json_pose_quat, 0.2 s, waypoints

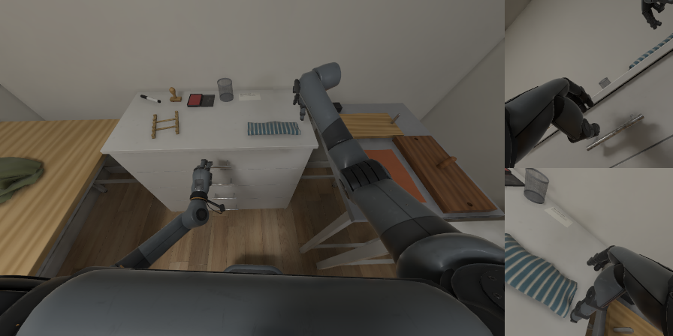R 775 -188 974, 1 0 -100, 100 7 1, 92, tips 17 -8 123, 29 101 125, 6 101 125, -13 40 67. L 537 206 823, 82 5 -57, -57 -4 -82, 34, tips 17 -22 123, 26 -72 125, 6 -72 124, -13 -40 67. Base. Head 2 55. Camera 122 2 1438, 57 2 -82, 3 -100 0
{"right": {"position": [0.775, -0.188, 0.974], "rotation": [0.001, 0.680, 0.733, 0.003], "gripper": 0.092, "thumb": [0.017, -0.008, 0.123], "index": [0.029, 0.101, 0.125], "middle": [0.006, 0.101, 0.125], "ring": [-0.013, 0.040, 0.067]}, "left": {"position": [0.537, 0.206, 0.823], "rotation": [0.335, -0.648, 0.604, -0.320], "gripper": 0.034, "thumb": [0.017, -0.022, 0.123], "index": [0.026, -0.072, 0.125], "middle": [0.006, -0.072, 0.124], "ring": [-0.013, -0.040, 0.067]}, "base": [0.000, 0.000, 0.000], "head": [0.032, 0.959]}

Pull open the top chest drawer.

{"right": {"position": [0.774, -0.188, 0.955], "middle": [0.006, 0.100, 0.124], "ring": [-0.013, 0.041, 0.066]}, "left": {"position": [0.537, 0.206, 0.804]}}
